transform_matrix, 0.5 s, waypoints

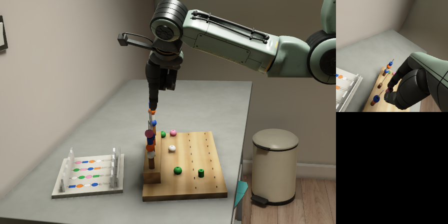R 513 -235 205, 17 -3 -98, -19 -98 0, 2, tips 19 40 149, 22 70 151, 8 53 78, -13 51 70. Camera 587 813 567, -10 -93 -35, -99 12 -5
matrix: 0.967 -0.189 0.170 0.513 -0.186 -0.982 -0.033 -0.235 0.173 0.000 -0.985 0.205; gripper: 0.002; thumb: 0.019 0.040 0.149; index: 0.022 0.070 0.151; middle: 0.008 0.053 0.078; ring: -0.013 0.051 0.070

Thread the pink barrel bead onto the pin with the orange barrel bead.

matrix: 0.969 -0.181 0.171 0.525 -0.179 -0.983 -0.029 -0.239 0.173 -0.002 -0.985 0.204; gripper: 0.000; thumb: 0.020 0.045 0.148; index: 0.022 0.064 0.149; middle: 0.008 0.053 0.081; ring: -0.013 0.050 0.071
